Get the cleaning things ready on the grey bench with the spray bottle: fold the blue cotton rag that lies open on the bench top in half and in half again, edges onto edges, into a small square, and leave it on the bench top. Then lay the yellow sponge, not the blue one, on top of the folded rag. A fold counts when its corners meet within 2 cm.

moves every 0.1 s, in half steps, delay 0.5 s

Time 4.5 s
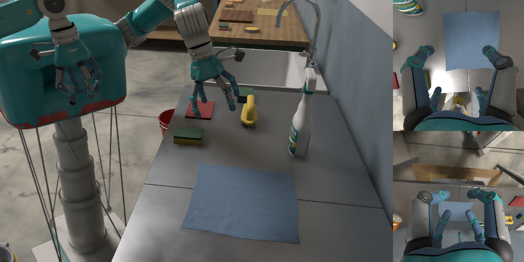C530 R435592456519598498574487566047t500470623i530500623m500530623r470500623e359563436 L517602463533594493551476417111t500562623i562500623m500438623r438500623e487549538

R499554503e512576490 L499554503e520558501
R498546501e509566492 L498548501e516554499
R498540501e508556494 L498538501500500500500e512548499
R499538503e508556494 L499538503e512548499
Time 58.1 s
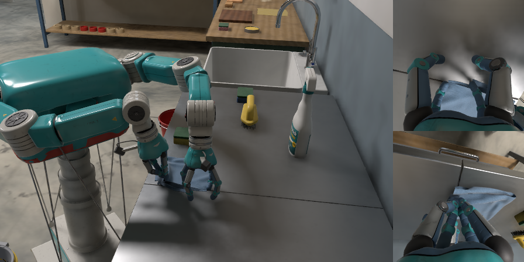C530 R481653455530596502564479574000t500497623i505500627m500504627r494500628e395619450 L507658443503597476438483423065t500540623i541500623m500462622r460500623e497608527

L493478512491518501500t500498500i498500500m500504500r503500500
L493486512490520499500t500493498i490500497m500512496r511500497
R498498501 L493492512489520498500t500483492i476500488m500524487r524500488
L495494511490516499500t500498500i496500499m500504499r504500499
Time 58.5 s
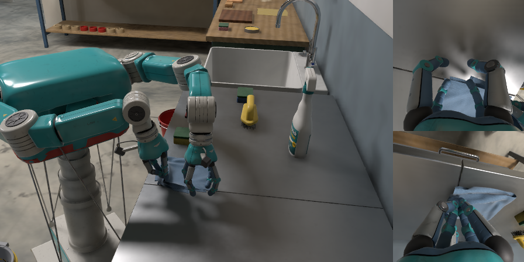C530 R481653455530596502564479574000t500497623i505500627m500504627r494500628e395619450 L507654443503597475437482424046t500529623i531500623m500470624r470500623e497607528

L497496507t500506503i507500504m500491504r492500504
Li515500507r484500507
hold
hold
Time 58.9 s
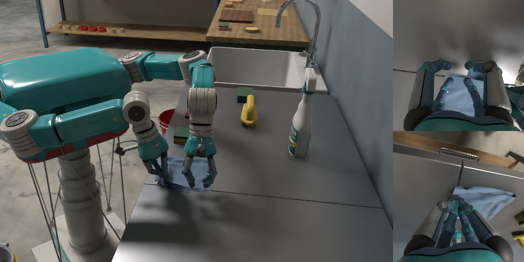C530 R481653455530596502564479574000t500497623i505500627m500504627r494500628e395619450 L506651444500595470429478433034t500525622i525500622m500477622r477500622e502604533

L503510498500504500500
L507522493500506500500
L507530496
L503528501500502500500
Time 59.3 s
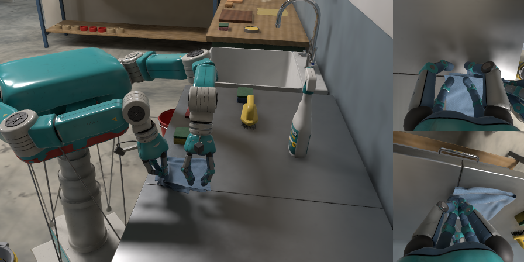C530 R481653455530596502564479574000t500497623i505500627m500504627r494500628e395619450 L505650445498594466425476439034t500525623i523500622m500478623r478500622e505604536

L501522504
L499514506
L499506503
L499504503
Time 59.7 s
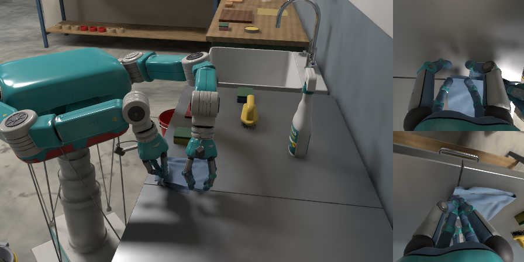C530 R481653455530596502564479574000t500497623i505500627m500504627r494500628e395619450 L507654444496594466423476441037t500526623i525500623m500475623r475500623e504606535

R497498499 Lm500498501
R494498499 Lm500497501r499500501
R492496498
R492496498 Lm500496501
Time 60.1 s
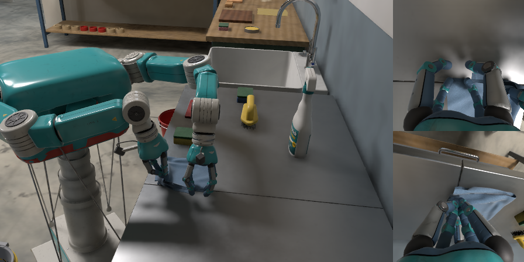C530 R481653455530596502564479574000t500497623i505500627m500504627r494500628e395619450 L507658445496594466423476441036t500526623i525500623m500476623r475500623e505609535

R492498498 Lr498500501
R492498498 Lm500495501
hold
Lm500495502r497500501
Lm500495502
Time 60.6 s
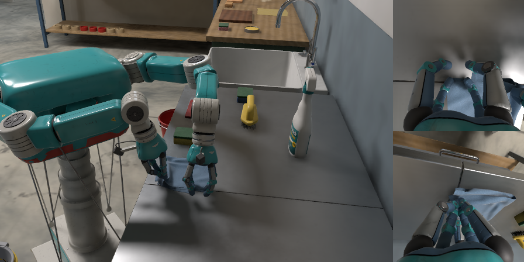C530 R480653455530596502564479574000t500497623i505500627m500504627r495500628e394619449 L507658445496594466423476441036t500526623i525500623m500477622r476500623e505609535

hold
Lm500494502
Lr497500501
Lr496500501
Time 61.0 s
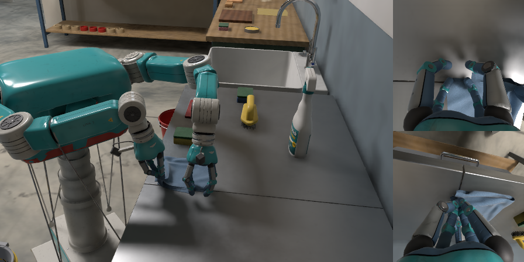C530 R479653454530596502564479574000t500497623i505500627m500504627r495500628e393620448 L507658445496594466423476441037t500526623i525500623m500476622r476500623e505609535

hold
Lm500493503
Lr496500502
hold
R500498500 Lm500493502
Lr497500501
hold
hold
hold
Lm500493502
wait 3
Lr497500500
Lm500492501
hold
hold
L498500501r498500501
L499494503m500493502
L499488503
L499482503
L499478503m500500501r501500500
L499478506m500505499r502500499
L498480508m500506499
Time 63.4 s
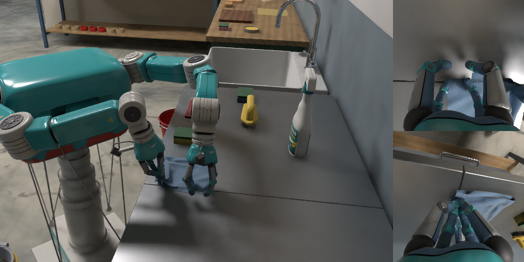C530 R479653454530596502564479574000t500497623i505500627m500504627r495500628e393620448 L507658445496594466423476441039t500526623i525500623m500474623r474500623e505609535

L497484509
L497488507m500503499
Rt500516488i469500477m500467477r534500477
Rt500514490i476500479m500477479r524500478
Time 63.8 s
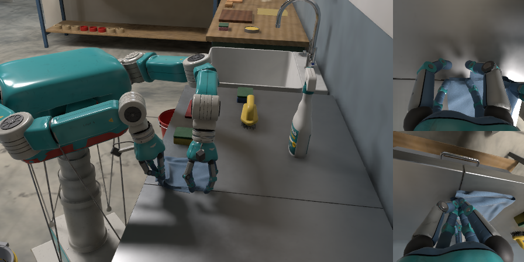C530 R479653454530596502564479574000t500497623i505500627m500504627r495500628e393620448 L507655445496594466423476441044t500526623i525500623m500468625r472500624e505607535

Rt500511492i480500483m500481482r520500482
Rt500528474i453500451m500451449r550500449
Rt500530472i451500447m500448446r552500446
Rt500529473i451500448m500449448r552500448
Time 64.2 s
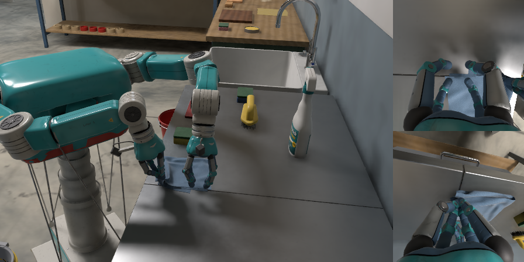C530 R479653454530596502564479574000t500497623i505500627m500504627r495500628e393619448 L507653447496594466423476441039t500526623i525500623m500473624r474500623e506606537

R501492502m500449445r552500445
R504486502t500527476i461500452m500457451r543500451
R507482503t500521483i466500465m500467463r534500463
R507482503t500516488i473500475m500473473r528500473
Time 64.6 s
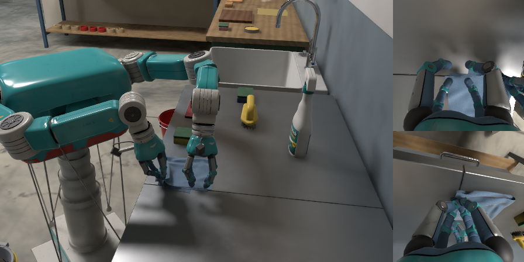C530 R479653454530596502564479574000t500498621i506500625m500505625r494500626e393620448 L507652447496594466423476441038t500526623i525500623m500474623r474500623e506606537

R507482503t500511491i479500482m500479480r521500480
R507484503t500504497i489500492m500489491r511500491
R504490502t500500499i494500496m500495496r506500496
R501494502i494500496r506500496
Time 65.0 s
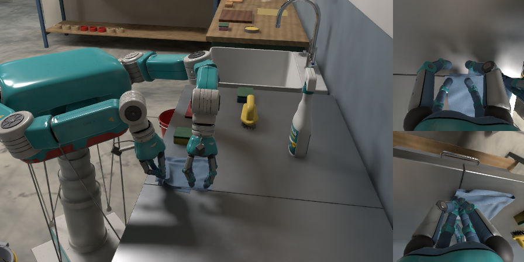C530 R480652454530596502564479574000t500497622i505500626m500504627r495500627e393619448 L507652447496594466423476441038t500526623i525500623m500474623r474500623e506606537

Ri494500496
hold
Rr507500496 L501498502
R501498502t500494501i501500498m500501498r499500498 L519498500
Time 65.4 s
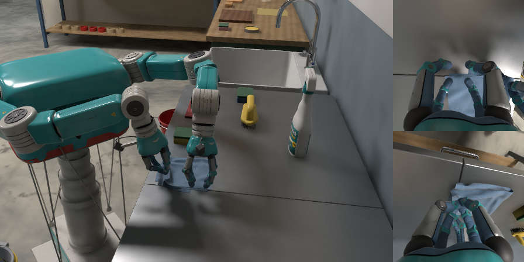C530 R481649454530596502564479574000t500498620i507500624m500506624r493500624e395617451 L507652447496594466423476441038t500526623i525500623m500474623r474500623e506606537

R504498502t500480503i516500501m500516501r484500501 L538498496
R507500503t500471502i527500500m500526500r474500500 L544496495
R507500503t500474501m500526500r475500500 L538496496
R505500504m500517499r483500499 L521498498
R506500506t500494500i507500499r493500499 L507498500
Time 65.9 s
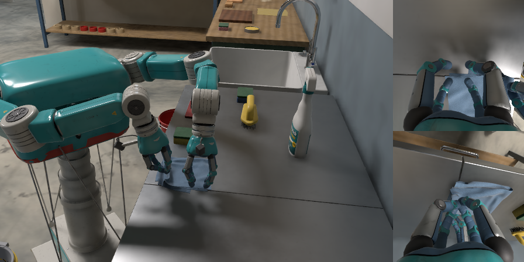C530 R482649454529596502564479574000t500497620i508500624m500507624r492500624e396616451 L507653447496594466423476441038t500526623i525500623m500474623r474500623e506606537

R507500503
R507498503t500500501i500500499m500501500
R505498504t500501501i499500500r501500500
R505498504i499500500m500499500
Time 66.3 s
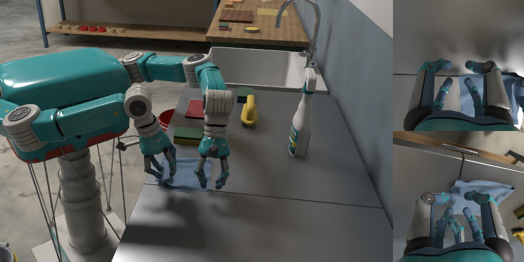C530 R483649455529596502564479574040t500472622i528500624m500526624r473500625e397616452 L515652446496594466423476441038t500526623i525500623m500474623r474500623e504608534

R504498502
R501498502i499500500
R501498502
R501498502t500501500m500499500r501500499
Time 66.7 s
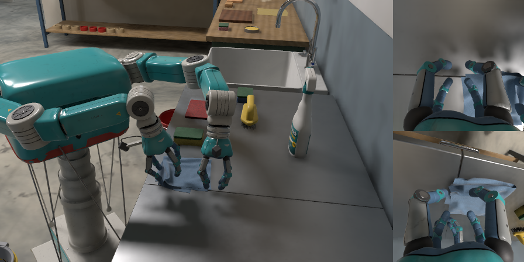C530 R484650455529596502564479574054t500466622i534500623m500534623r466500624e398616454 L516653445496594466423476441038t500526623i525500623m500474623r474500623e504608534

R501498502i499500500
Rr501500500
hold
hold
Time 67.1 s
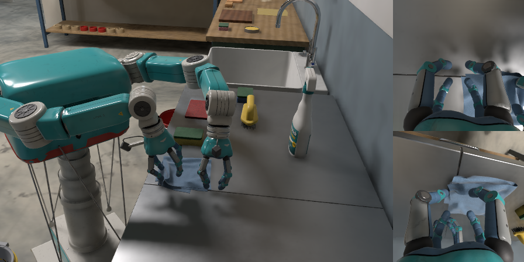C530 R485650455529596502564479574053t500467623i533500623m500533623r467500624e399616455 L516653445496594466423476441038t500526623i525500623m500474623r474500623e504608534

R497510499
R496524498
R496528498
R497522499
R498510501
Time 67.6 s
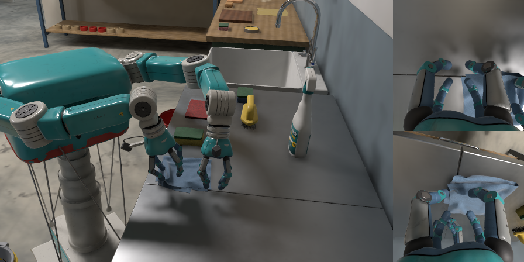C530 R486650455529596502564479574051t500468623i533500623m500532623r468500623e399616456 L516653445496594466423476441038t500526623i525500623m500474623r474500623e504608534

hold
hold
R499498503t500504500i495500500m500496500r505500500
R502498503r506500500
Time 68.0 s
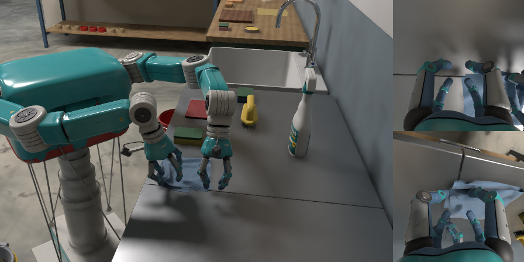C530 R485655455529596502564479574051t500468623i532500623m500532623r468500623e399619454 L516653445496594466423476441038t500526623i525500623m500474623r474500623e504608534

R502500503t500505500i494500500m500496500
R502498503t500505500i494500500m500496500r506500500
R502500503t500505500i494500500m500496500r506500500
Rt500505500i494500500m500496500r506500500
Rt500505500i494500499m500496500r506500499
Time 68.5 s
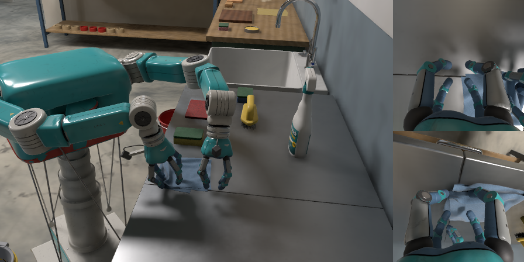C530 R485656455529596502564479574050t500468623i532500623m500532623r468500623e398620454 L516653445496594466423476441038t500526623i525500623m500474623r474500623e504608534

R498500501t500505500i494500499m500496500r506500499
R497500502t500505500i494500500m500496500r506500500
R494498502t500505500m500495500
R494498502t500505500i496500500r505500500
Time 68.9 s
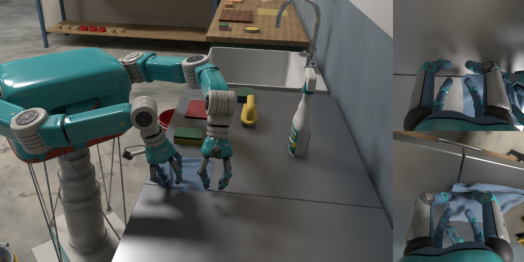C530 R486657455529596502564479574039t500475623i525500623m500527623r475500624e399620455 L516653445496594466423476441038t500526623i525500623m500474623r474500623e504608534

R494498502t500505500i495500500m500495500r505500500
R496498501t500505500i495500500m500495500r506500500
R496498501t500505500i495500500m500495500r505500500
R494498502t500505500i494500500m500495500r506500500
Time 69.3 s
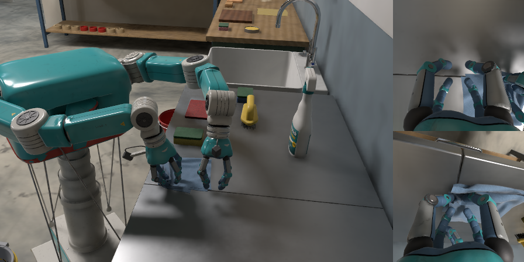C530 R486657455529596502564479574029t500481623i519500623m500523623r482500623e399620455 L516653445496594466423476441038t500526623i525500623m500474623r474500623e504608534

R494498502t500505500i494500500m500495500r506500500
R494498502t500505500i494500500m500495500r506500500
R495500503t500506500i493500499m500495500r508500500
Rt500507499i491500500m500495500r510500500
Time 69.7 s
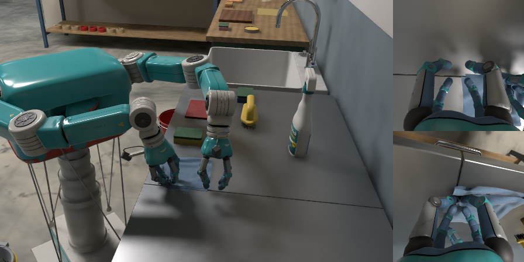C530 R485658455529596502564479574018t500486623i514500623m500518623r487500623e398621453 L516653445496594466423476441038t500526623i525500623m500474623r474500623e504608534

R498498501t500503498i490500500m500494500
Ri492500499m500494499r505500496
Ri496500496m500492499
R498496501m500490500
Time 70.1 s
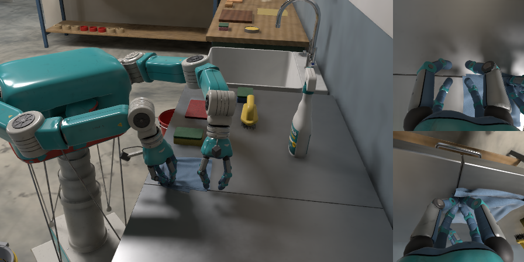C530 R484658455530596502564479574009t500490624i510500625m500512623r491500625e397621452 L516653445496594466423476441038t500526623i525500623m500474623r474500623e504608534

R498490501t500510495i483500492m500484495r517500492
R498484501t500522486i463500476m500470476r535500477
R500482500t500531474i451500455m500459453r546500456
R500482500t500534470i448500445m500457446r548500448
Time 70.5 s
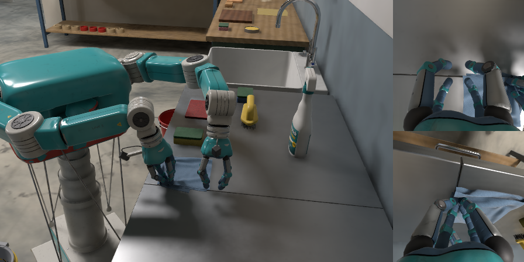C530 R484657456530595502564479574007t500490626i508500628m500510625r491500628e397621452 L516652445496594466423476441038t500526623i525500623m500474623r474500623e504608534

R499482503i447500444m500459449r547500448
Rt500529473i447500443m500460451
Rt500528474m500460452
hold
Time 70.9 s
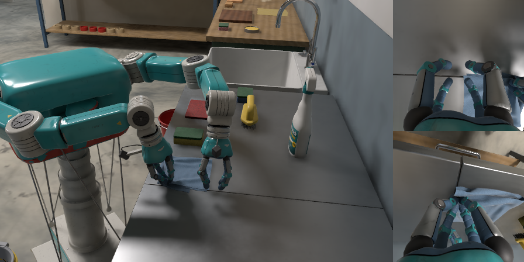C530 R484656456529596502564479574003t500491624i508500627m500508627r494500626e397621452 L516653445496594466423476441038t500526623i525500623m500474623r474500623e504608534

Rr546500447
Rt500527476 L497496502
L483496499
L469494497
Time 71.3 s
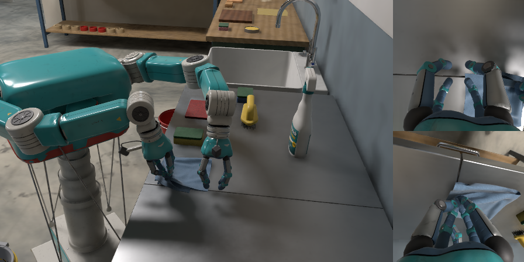C530 R484653456530596502564479574000t500496621i509500628m500506624r496500626e397619453 L516653445496594466423476441038t500526623i525500623m500474623r474500623e504608534

R498496501 L463492495500502500500
L461492495e493484500
L466494496e493486497
L473494499
L484498498
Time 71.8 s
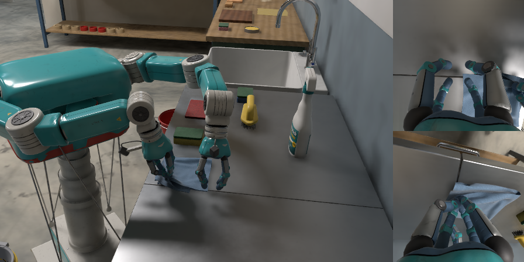C530 R484654456529596502564479574000t500497621i509500628m500506624r496500626e397619453 L514653445496594466423476441038t500526623i525500623m500474623r474500623e504608534

hold
L498496501
hold
L499498503
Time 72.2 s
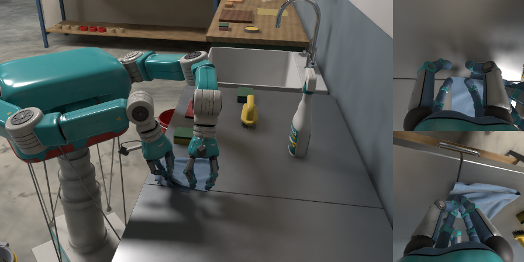C530 R484653456530596502564479574000t500497621i509500628m500506624r496500626e397619453 L507652444496594466422476442038t500526623i525500623m500474623r474500623e503605534

R500498500497500495500 L499504513500502500500
R501500502496500491500 L500512522500504500500
R503502501497500488500 L502520521
R503502501498500489500 L500524514
R501502502499502491500 L499520510
